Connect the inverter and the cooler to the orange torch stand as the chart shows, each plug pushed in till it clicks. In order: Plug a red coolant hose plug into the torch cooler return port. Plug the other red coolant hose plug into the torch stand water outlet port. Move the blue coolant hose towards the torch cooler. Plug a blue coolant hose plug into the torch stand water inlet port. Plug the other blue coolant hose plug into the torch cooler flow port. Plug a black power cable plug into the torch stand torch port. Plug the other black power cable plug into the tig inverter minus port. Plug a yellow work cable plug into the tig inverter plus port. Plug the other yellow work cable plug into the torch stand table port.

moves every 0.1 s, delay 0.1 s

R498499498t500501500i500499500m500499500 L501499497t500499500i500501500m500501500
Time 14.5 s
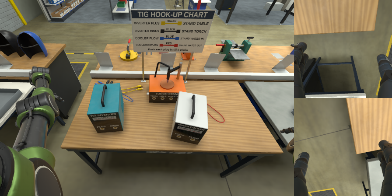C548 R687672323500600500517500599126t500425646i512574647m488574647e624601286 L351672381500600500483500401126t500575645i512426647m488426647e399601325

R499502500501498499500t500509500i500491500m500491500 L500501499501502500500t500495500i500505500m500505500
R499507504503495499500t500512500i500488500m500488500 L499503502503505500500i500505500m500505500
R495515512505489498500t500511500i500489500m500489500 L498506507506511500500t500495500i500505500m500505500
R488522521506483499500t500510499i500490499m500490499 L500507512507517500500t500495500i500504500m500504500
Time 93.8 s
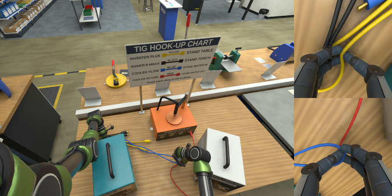C548 R548724318501600500581499442000t500493645i512504646m488503646e554661222 L422742362500600500548500412000t500507646i512491646m488491646e432645303

hold
hold
R503495498500501501500
R505489497501502501500
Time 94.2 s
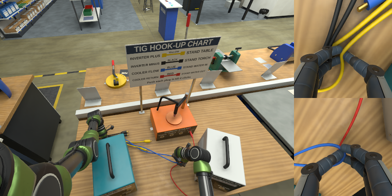C548 R548724318501600500581499442000t500493645i512504646m488503646e554661222 L422742362500600500548500412000t500507646i512491646m488491646e432645303

R510479496502503502500
R513471494502505502500
R516464494502506503500 L500499499
R518460493502506503500
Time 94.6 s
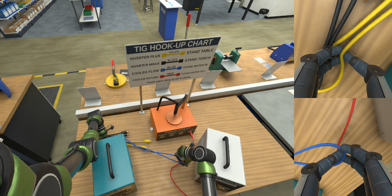C548 R551717317498600502579502438000t500493645i512504646m488503646e553661220 L422742362500600500548500412000t500507646i512491646m488491646e432645303

R519459493503506503500
R520459494503507503500
R521459496503507504500
R522459498504508504500
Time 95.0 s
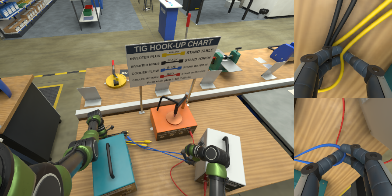C548 R557703315495600505574508433000t500493645i512504646m488503646e551661217 L422742362500600500548500412000t500507646i512491646m488491646e432645303

R524459500504508504500
R525459502505508504500
R526459503505508505500
R526460504505508505500
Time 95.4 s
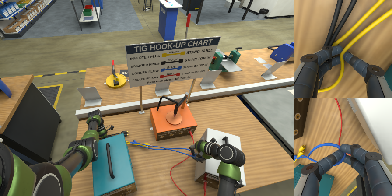C548 R566687316490599512565516426000t500494645i512504646m488503646e550661221 L422742362500600500548500412000t500507646i512491646m488491646e432645304

R526460504505509504500
R526460505505508504500
R527461506505508504500i500474485
R529464509505507504500t500533477
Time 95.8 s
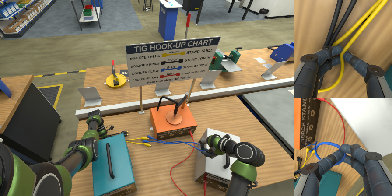C548 R573675318486597519558523422000t500494645i512504646m488503646e551662225 L422742362500600500548500413000t500507646i512491646m488491646e432645304

R531468512504507503500
R533471515504506502500
R534472516503506502500
R535473517503506502500
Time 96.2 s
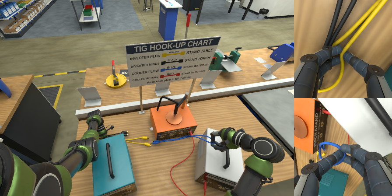C548 R584664323485596525550529419000t500494645i512504646m488503646e557662235 L422742362500600500548500413000t500507646i512491646m488491646e432645304

R534473516503505502500
R531475515504505501500
R525480511503504501500
R517486508502503501500
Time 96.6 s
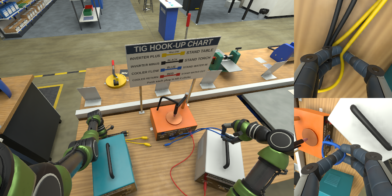C548 R595655328484594529545533417000t500494645i512504646m488503646e566661245 L422742362500600500548500413000t500507646i512491646m488491646e432645303

R510492503
hold
hold
hold
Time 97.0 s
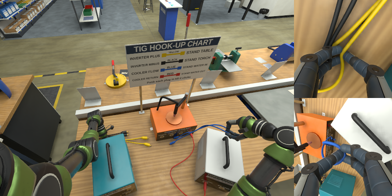C548 R599653330484594530543534416000t500494645i512504646m488503646e570659248 L422742362500600500548500413000t500507646i512491646m488491646e432645303

hold
hold
R499500500 L499499499
R498501500 L499500500
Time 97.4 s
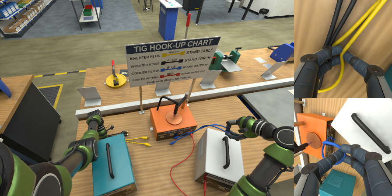C548 R599653330484594530543534416000t500494645i512504646m488503646e569659248 L422742362500600500548500413000t500507646i512491646m488491646e432645303

hold
R499500499
hold
hold
